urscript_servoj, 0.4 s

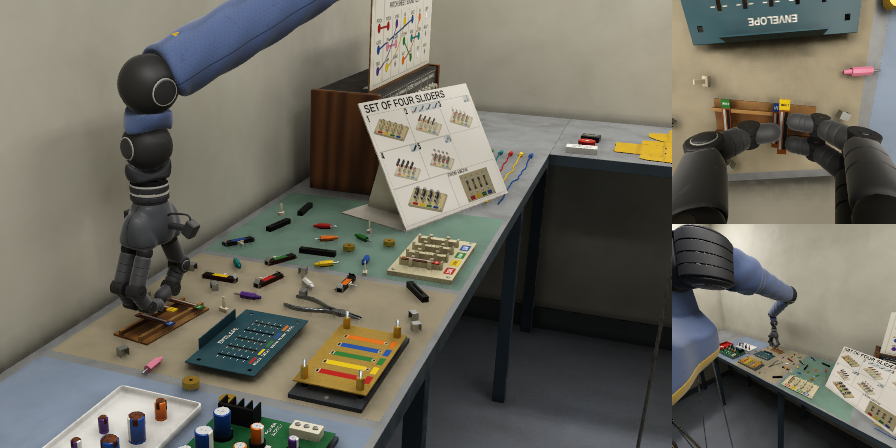R joints 82 25 -114 56 -63 8 73, 949 -292 896, 0 0 -100, 62 78 0, 5, tips 0 -15 159, 15 12 160, -15 12 160. Torso joints 925. Base. Camera 902 998 1465, -18 -93 -32, -98 18 2
servoj([1.4325, 0.4400, -1.9815, 0.9860, -1.1041, 0.1415, 1.2806])
rq_move(246)
set_thumb([0.000, -0.015, 0.159])
set_index([0.015, 0.012, 0.160])
set_middle([-0.015, 0.012, 0.160])
set_torso([0.925])
set_base([0.000, 0.000, 0.0000])

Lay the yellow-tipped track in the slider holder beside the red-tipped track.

servoj([1.4598, 0.6446, -1.9821, 1.3313, -1.0898, 0.0278, 1.3607])
rq_move(255)
set_thumb([0.000, -0.010, 0.156])
set_index([0.015, 0.008, 0.158])
set_middle([-0.015, 0.008, 0.158])
set_base([0.000, 0.000, 0.0002])
